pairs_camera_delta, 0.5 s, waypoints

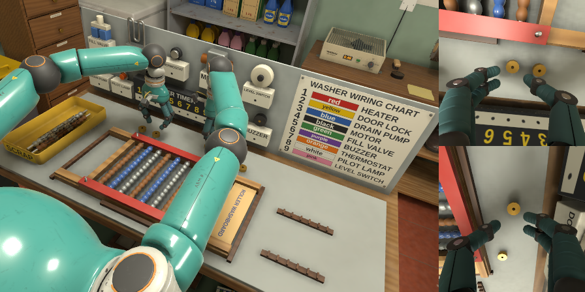R -25 -37 1029, -11 77 63, 41 -54 73, 35, tips 0 -26 145, 12 26 146, -12 26 146. L -213 -82 1058, -10 76 64, -94 -29 20, 36, tips 0 27 145, 12 -26 146, -12 -26 146. Base. Camera 710, 11 -76 -64

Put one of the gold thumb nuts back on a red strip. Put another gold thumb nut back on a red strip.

R: position x=-9 y=+0 z=+8 grip=+1 thumb thumb_x=+0 thumb_y=+0 thumb_z=+0 index index_x=+0 index_y=+0 index_z=+0 middle middle_x=+0 middle_y=+0 middle_z=+0 | L: position x=+0 y=+0 z=+0 grip=+1 thumb thumb_x=+0 thumb_y=-1 thumb_z=+0 index index_x=+0 index_y=+0 index_z=+0 middle middle_x=+0 middle_y=+0 middle_z=+0 | base forward=+0 left=+0 turn_left=+0.0
